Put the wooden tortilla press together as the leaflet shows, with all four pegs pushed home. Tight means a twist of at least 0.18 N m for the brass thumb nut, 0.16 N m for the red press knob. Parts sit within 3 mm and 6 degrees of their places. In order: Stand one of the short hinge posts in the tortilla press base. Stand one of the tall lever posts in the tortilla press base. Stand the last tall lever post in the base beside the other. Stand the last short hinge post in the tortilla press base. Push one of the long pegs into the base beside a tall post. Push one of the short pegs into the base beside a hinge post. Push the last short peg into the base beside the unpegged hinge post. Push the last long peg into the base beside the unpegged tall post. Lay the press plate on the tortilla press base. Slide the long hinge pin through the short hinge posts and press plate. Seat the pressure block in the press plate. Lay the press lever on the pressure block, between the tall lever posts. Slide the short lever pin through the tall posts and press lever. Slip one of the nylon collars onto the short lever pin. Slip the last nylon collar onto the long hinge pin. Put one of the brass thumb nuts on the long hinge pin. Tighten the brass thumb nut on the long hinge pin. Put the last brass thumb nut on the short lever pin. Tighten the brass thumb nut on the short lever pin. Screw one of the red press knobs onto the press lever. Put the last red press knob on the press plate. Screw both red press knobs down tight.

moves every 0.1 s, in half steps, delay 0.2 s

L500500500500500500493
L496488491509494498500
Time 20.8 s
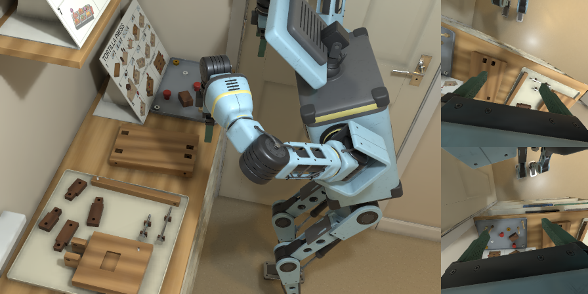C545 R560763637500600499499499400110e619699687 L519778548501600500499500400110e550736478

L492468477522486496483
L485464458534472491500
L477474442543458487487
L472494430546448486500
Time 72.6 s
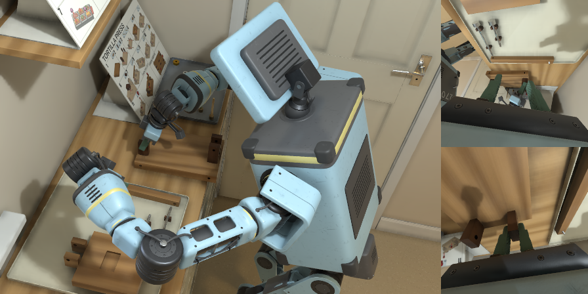C545 R468828573465593506483500401017e542783624 L456798506530581550415500552053e491760421

hold
hold
R499502502
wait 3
R514500508500502500500
R525500515500504500500
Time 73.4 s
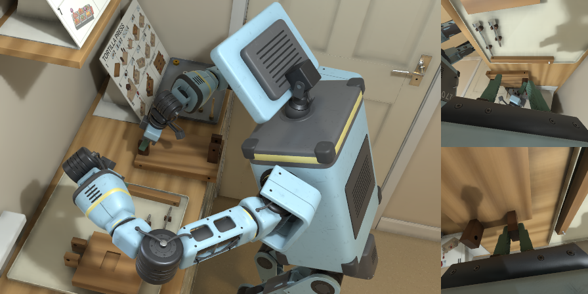C545 R468829573465593506484500401017e542783624 L456797506530581550415500552053e492760421

hold
R511502505
R506502502
hold
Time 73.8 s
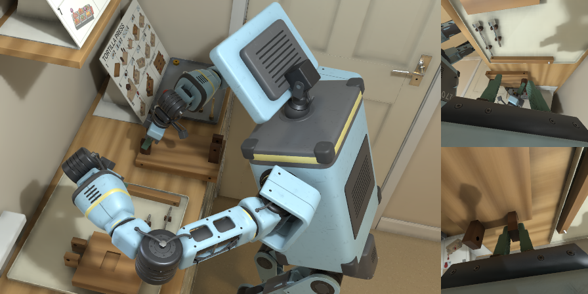C545 R470828574463593505482498402018e544783627 L456798505530581550414500552053e491760421

hold
R500500500500500500500
hold
hold
hold
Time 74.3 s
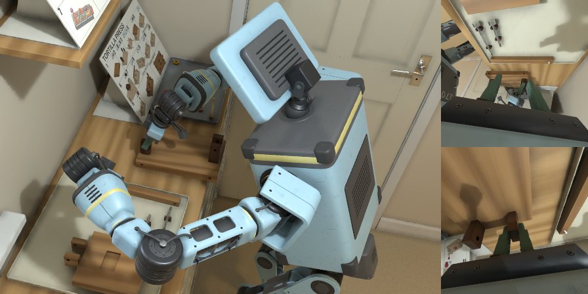C545 R470828574463593506482499402017e544783626 L456798506530581550415500552053e491760421

hold
hold
R502500501500500500510
hold
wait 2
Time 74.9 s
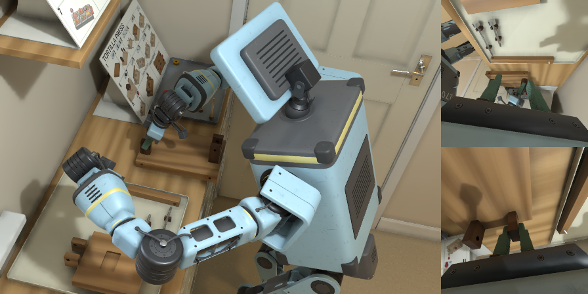C545 R470828574463593506482499402018e544783626 L456798506530581550415500552053e492760421

R502490501501500498500
R511468499501500496500
R517450499
R515446500500500500503
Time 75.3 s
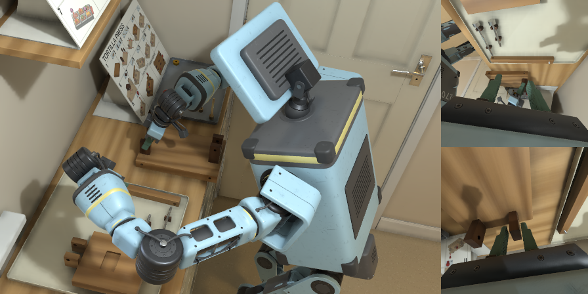C545 R471827575464593506482500402027e544783626 L456798506530581550415500552053e491760421

R509458498
R502478499
hold
hold
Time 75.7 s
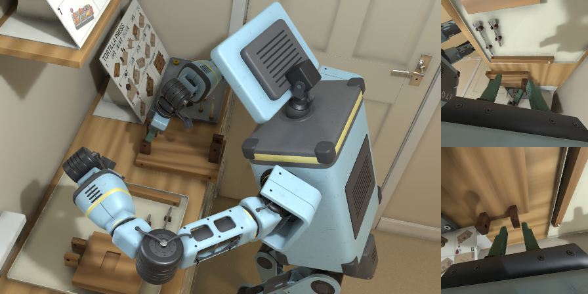C545 R473816574464593506482499402030e544777628 L456797506530581550415500552053e492760421

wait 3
B500499502
B500494508
B500487517
B500480527
